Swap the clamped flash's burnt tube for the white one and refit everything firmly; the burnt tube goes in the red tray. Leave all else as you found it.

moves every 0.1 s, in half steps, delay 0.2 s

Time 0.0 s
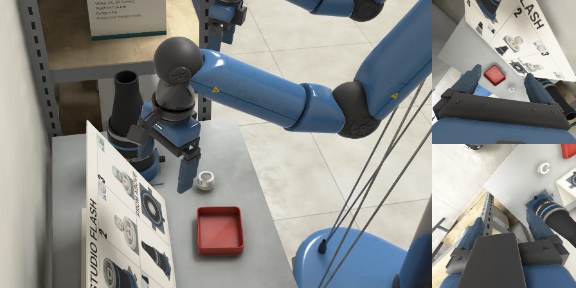C542 R508695549490599496466492406094e590661555 L483683432488599500429492570094e563653443

hold
R500504500 L500504500
R500516500e500518500 L500516500e500518500
R500532500e500536500 L500532500e500536500
R500544500e500544500 L500544500e500544500
R500552500e503542500 L500552500e503544500
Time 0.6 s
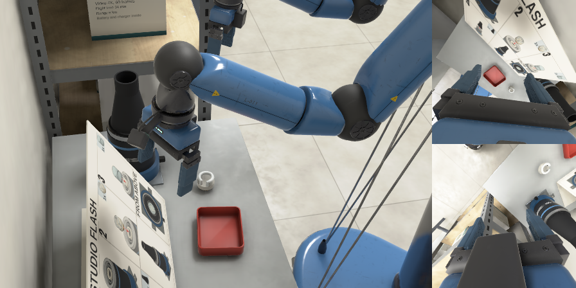C542 R508698549490599496466493406094e590662555 L483686432488599500429492570094e563654443

R500550500e503542500 L500550500e503542500
R500542500e500540500 L500542500e500542500
R501538501e500540500 L501538501e500540500
R501536501e500540500 L503536500e500540500
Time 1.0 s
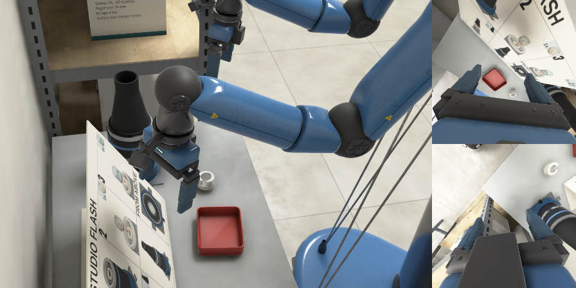C542 R508709549490599496466493406094e590672555 L482697432489599500429492570094e564664443

R500532500e499540499 L501534499e500540500
R500524500e497536500 L500524500e496536498
hold
L500500500
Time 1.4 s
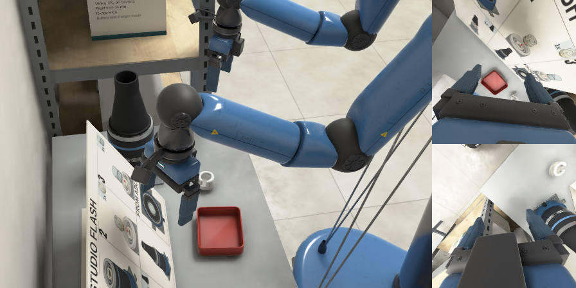C542 R508717549490599496466493406094e590681555 L483705432489599500429492570094e564673443

hold
hold
hold
R496492487500504503490 L502498509500504503486
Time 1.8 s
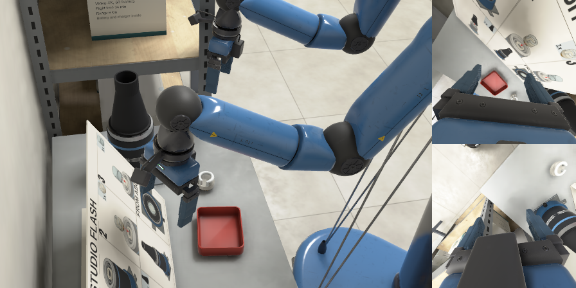C542 R508717549490599496466492406094e590683555 L483705432488599500429492570094e563675443

R493482471498512504500 L505494517500508506500
R484464452497528506500 L510488532498514510500
R475448436495544510500 L512484546494522514500
R466442439491560511500 L513482553493526517500
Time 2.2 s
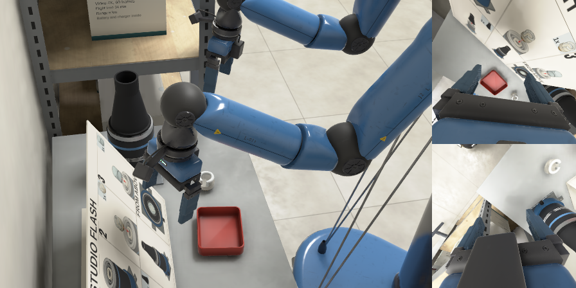C542 R507714545488599496459491409092e589683554 L483704435485599500432490573094e565676444

R459440451488572511500 L514480557495526518500
R454444464485578511500 L514480557492526518500
R453448472482578510500 L514480557491526517500
R453450478480578510500 L514478557491526517500
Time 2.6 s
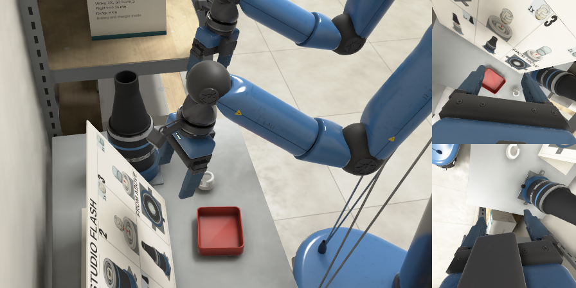C542 R499701532478597497423481439084e583680549 L486700447472596499450486585080e572680448

R454450479478578509500 L514478557491526517500
R454450479477578510500 L514480557489526518500
R456452478477578510500 L516480556489524518500
R456458478477578507500 L516478556486524518500
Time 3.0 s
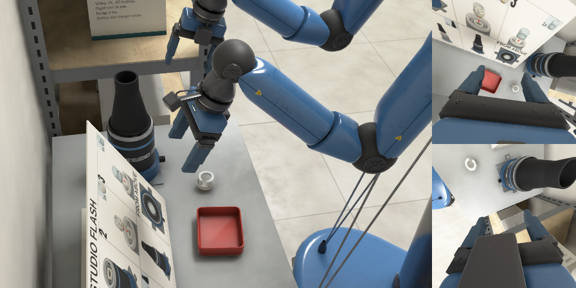C542 R488690527469595499405469498084e574676546 L489695460460591498470489595080e580683452

R456464478476576506500 L514478555486524518500
R456470478474576504500 L512482549489520515500
R456476478474576502500 L509486540491516511500
R457482479477576499500 L506490527494510508500
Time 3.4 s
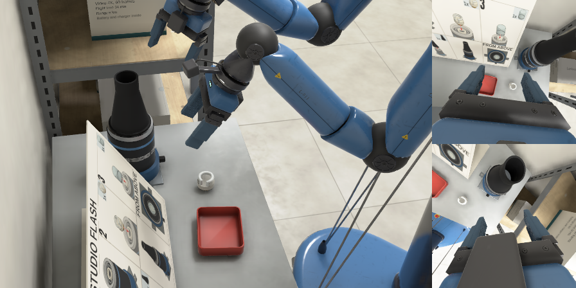C542 R478681522464593501423470557084e565670541 L493690472447585498489496599080e587685455

R457486479479578497500 L503494516496506504500
R459492478480578496500 L503498506499504501500
R461494478482578498500
R460496480485578498500
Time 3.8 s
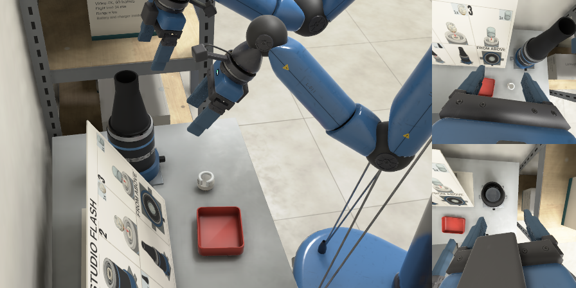C542 R468678517468594506470484594084e556661537 L494688478443582497496500600080e589685456

R460496480486576499500
R464494481487572501500
R467498484489566502500
R475508487493550501500
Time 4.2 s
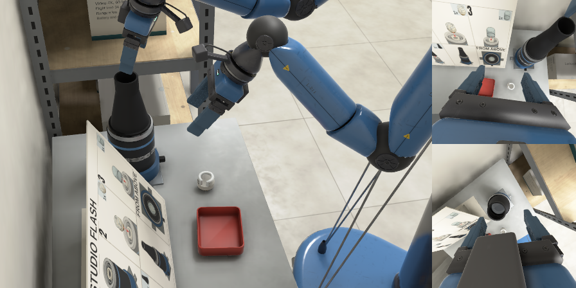C542 R459677513475596512528495596084e547648531 L494688478443582498496500600080e589685456

R485518492496534501500
R493522495496518501500
R499522499
R500512500
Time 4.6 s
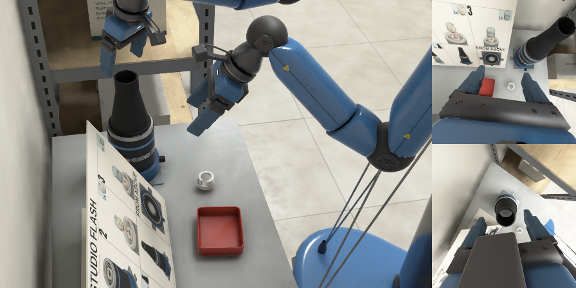C542 R454680510479597516559499581084e541637528 L494689478443582498496500600080e589685456

hold
hold
R503510500
R503522500499500499500
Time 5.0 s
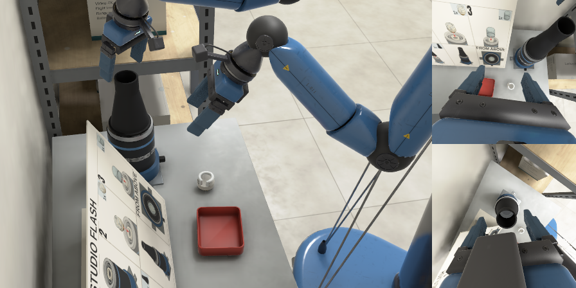C542 R454682510479597515559500581084e541637529 L494688478443582498496500600080e589685456

R504534502496500496500
R504542502496500496500
R504544502499500496500
R504538502497500497500
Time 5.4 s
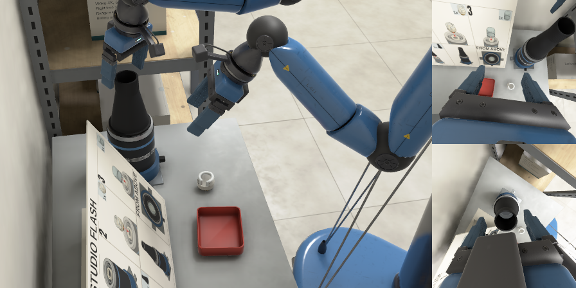C542 R455688510481597513559500581084e541638529 L494688478443582498496500600080e589685456

R503526500
R501518501
R500508500
hold
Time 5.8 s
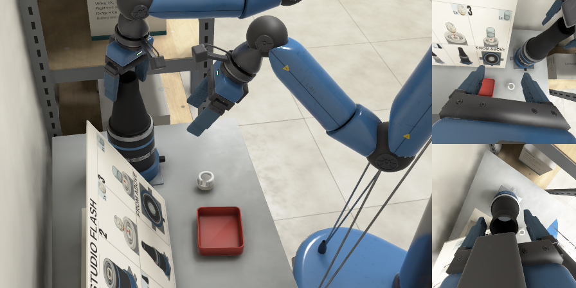C542 R456696510483598512559500581084e541638530 L494688478443582498496500600080e589685456

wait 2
R500500500500500500460
R500500500500500500460
R500498500500500500460
R500498500500500500460
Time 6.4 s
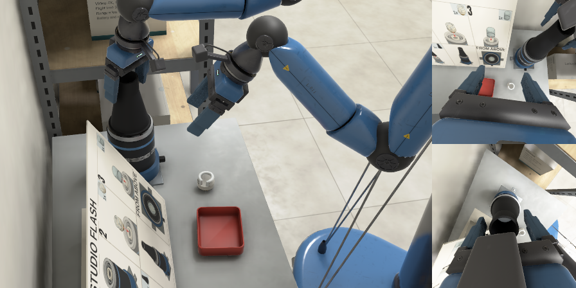C542 R456697510483598512559500581084e541638530 L494688478443582498496500600080e589685456

R500498500500500500460
R501500501500500500460
R501500501500500500490
R501500501500500500490
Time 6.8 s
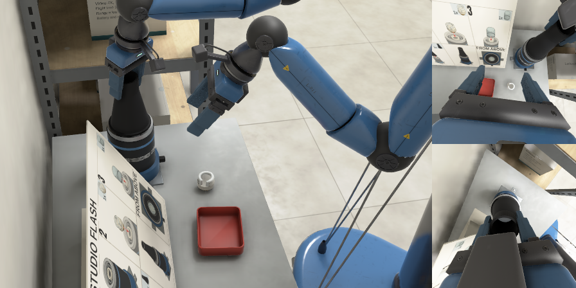C542 R455696510483598512559500581053e541638530 L494689478443582498496500600080e589685456

R500500500500490500490
R499500499500474500500
R500500497500450500500
R499500496500426500500
R499500496500410500500
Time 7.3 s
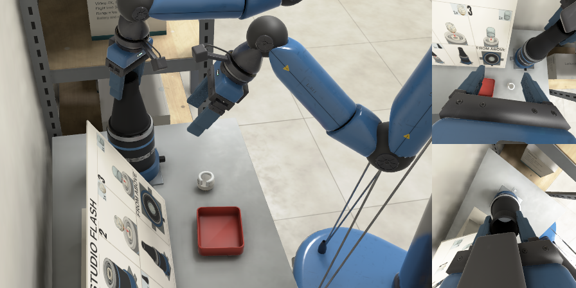C542 R455696510482598511552500585052e541639530 L494688478443582498496500600080e589685456

R500500494500402500500
R502500496500400500500
R503500494500400500500
R504500496500400500500
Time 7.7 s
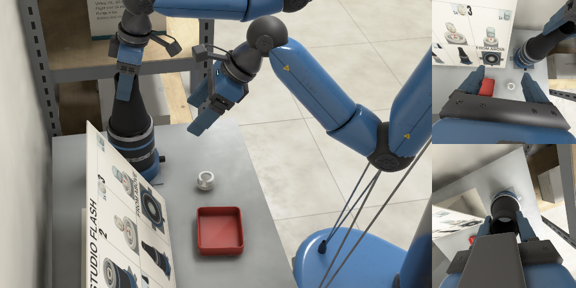C542 R455696509479598498490500600052e543645534 L494688478443582498496500600080e589685456

R504500496500404500500
R504500499500416500500
R504500499500434500500
R503496500500458500500
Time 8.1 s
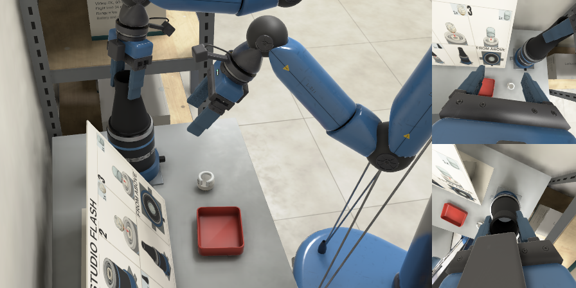C542 R456696508486598484424500566052e541642537 L494688478443582498496500600080e589685456

R500492500500482500500
R500488500
L501498501
hold
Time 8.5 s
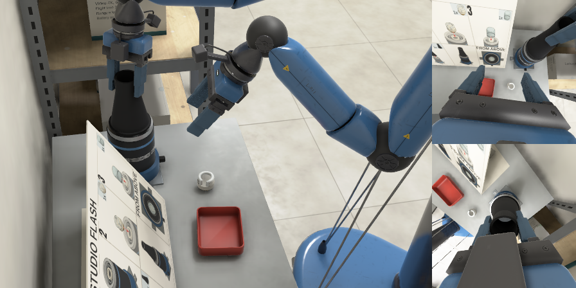C542 R456696508493598481407500536052e539638538 L494689478443582498496500600080e589685456

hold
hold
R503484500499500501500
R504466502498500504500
